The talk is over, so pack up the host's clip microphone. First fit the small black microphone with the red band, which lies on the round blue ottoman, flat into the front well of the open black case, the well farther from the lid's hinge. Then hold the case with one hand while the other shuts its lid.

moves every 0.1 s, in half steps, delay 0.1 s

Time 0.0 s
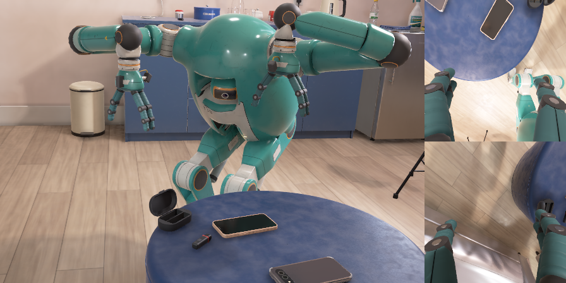C518 R446590580500600500584500445126t500425646i512574647m488574647e399541638 L550572567501600500417501555126t500575645i512426647m488426647e622531572

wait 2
Le498510495
hold
Le496516492
Le495520490
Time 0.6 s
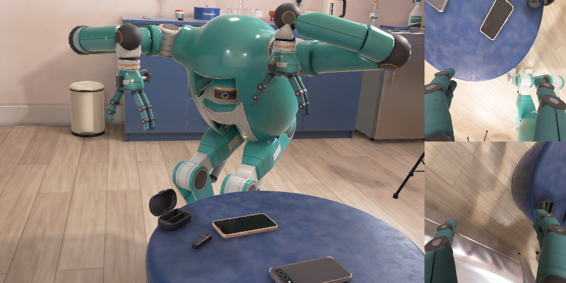C518 R446590580500600500584500445126t500425646i512574647m488574647e399541638 L550572567501600500417501555126t500575645i512426647m488426647e622533571

Le493520489
Le491520488
hold
Le493520489
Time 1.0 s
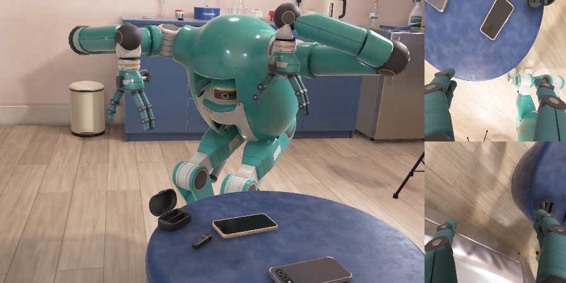C518 R446590580500600500584500445126t500425646i512574647m488574647e399541638 L550572567501600500417501555126t500575645i512426647m488426647e620537569

Le490526486
Le487530483
Le486532484
Le485534484
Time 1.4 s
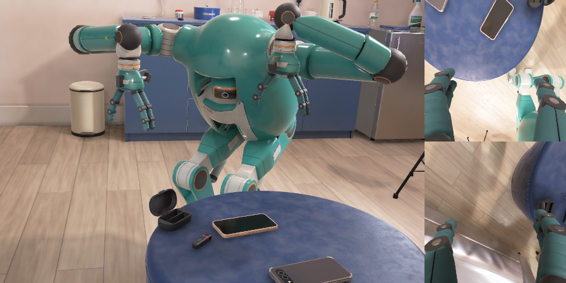C518 R446590580500600500584500445126t500425646i512574647m488574647e399541638 L550572567501600500417501555126t500575645i512426647m488426647e618544565

L496504494t500492500i500508500m500508500e479532482
L486514484t500488500i500512500m500512500e488518487
L477528475t500489500i500511500m500511500e494498494
L469536463t500492500i500511500m500511500e491480495
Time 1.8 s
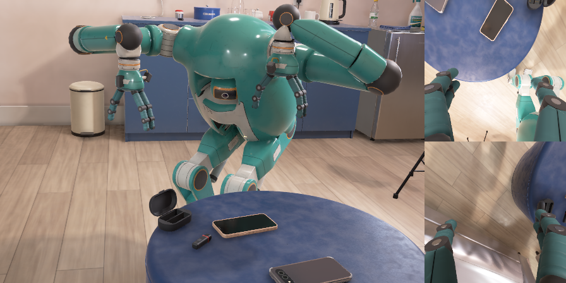C518 R446590580500600500584500445126t500425646i512574647m488574647e399541638 L547575564501600500417501555109t500564646i512437647m488437647e615547563

L461544456t500493500i500511500m500511500
L454550450t500494500i500511500m500511500
L452554444t500494500i500511500m500511500
L450556439t500494500i500511500m500511500e461534467
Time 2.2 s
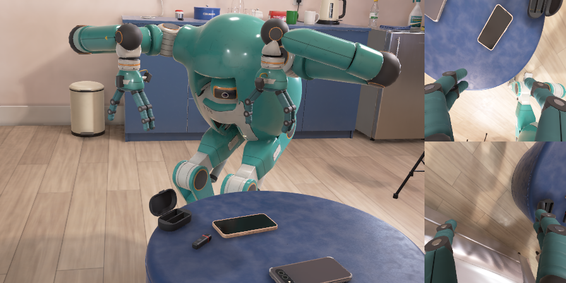C518 R446590580500600500584500445126t500425646i512574647m488574647e399541638 L540584555502600500416501555091t500557646i512449647m488449647e610543559

L447560440t500493500i500511500m500511500e449560465
L447560440t500492500i500504500m500504500
L447558440t500491500i500504500m500504500
L449560441499502502500t500491500
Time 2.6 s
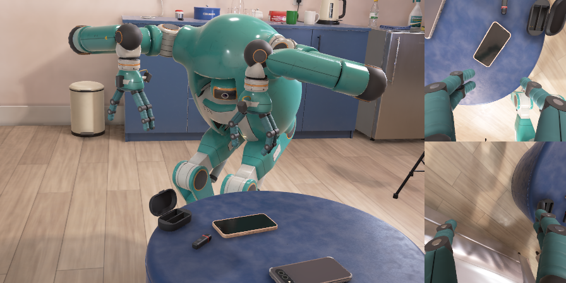C518 R446590580500600500584500445126t500425646i512574647m488574647e399541638 L529597542501600501417501555072t500548646i512459647m488459647e598556552

L448560439t500499499i500505499m500505499
L447560440t500500499i500501500m500501500
L447560440t500497500i500502500m500502500e443532486
L448560439t500487499i500508499m500508499e445526489
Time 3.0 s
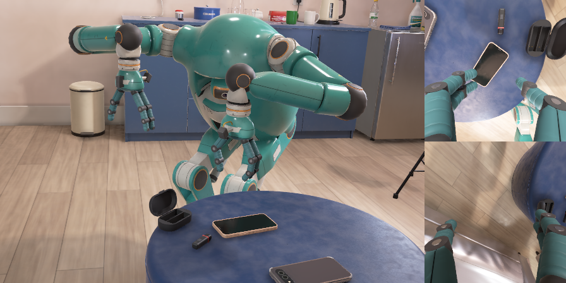C518 R446590580500600500584500445126t500425646i512574647m488574647e399541638 L517612528501600501417500556064t500543645i512462647m488462647e586565549

L450558439t500499500i500499500m500499500
L448558443t500501500
L451554446
L458546453
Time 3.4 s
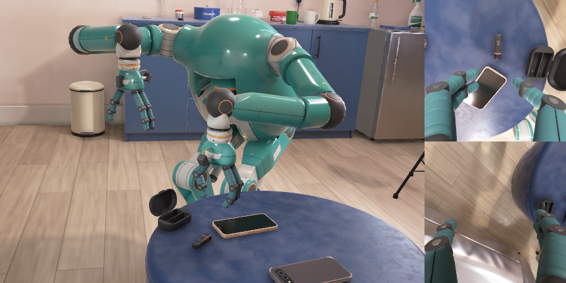C518 R446590580500600500584500445126t500425646i512574647m488574647e399541638 L507623516501600501417500556060t500540645i512462647m488462647e572571547

L467538461
L474530472
L482518481
L493508491
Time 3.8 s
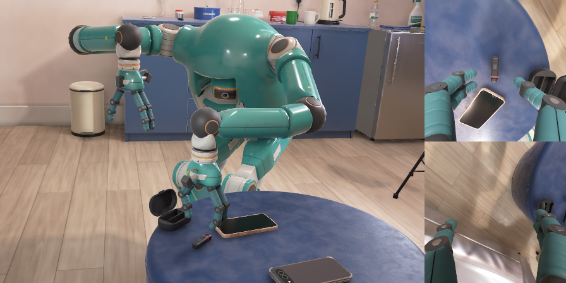C518 R446590580500600500584500445126t500425646i512574647m488574647e399541638 L501631509501600501417500556061t500540645i512461647m488461647e563573547

L499502497
hold
L500500500499500502500
L500500500
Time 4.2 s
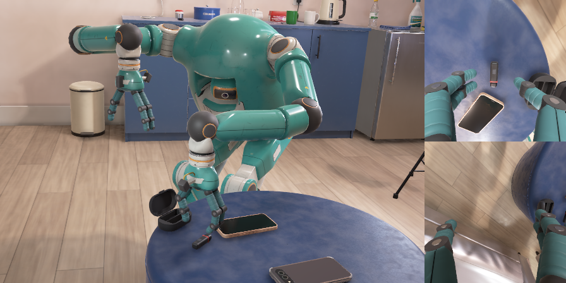C518 R446590580500600500584500445126t500425646i512574647m488574647e399541638 L500631508500600500417500556061t500540645i512461647m488461647e563573547

hold
L501506503t500493500i500507500m500507500
L505522504500498500500t500488500i500512500m500512500
L509536505t500488500i500512500m500512500
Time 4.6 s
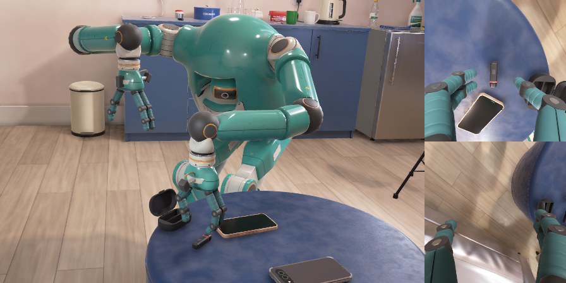C518 R446590580500600500584500445126t500425646i512574647m488574647e399541638 L500632508500600500417500556055t500536646i512465647m488465647e564574547

L509544505t500495500i500504500m500504500
L505542504t500491498i500507499m500507499
L503534503498500499500t500495500i500505500m500505500
L499524502t500491497i500508498m500508498
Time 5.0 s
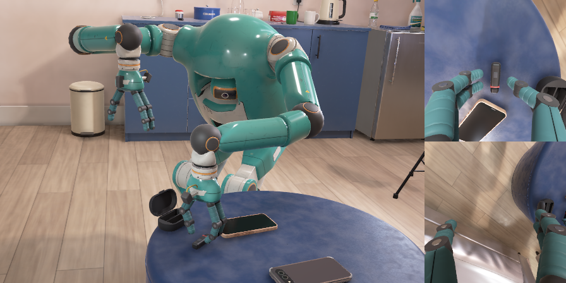C518 R446590580500600500584500445126t500425646i512574647m488574647e399541638 L502641509500600500416500555033t500525645i512474646m488474646e565577549

Lt500500501i500501500m500501500
L500504500t500496499i500504499m500504499
Lt500503502i500499501m500499501
Lt500502501
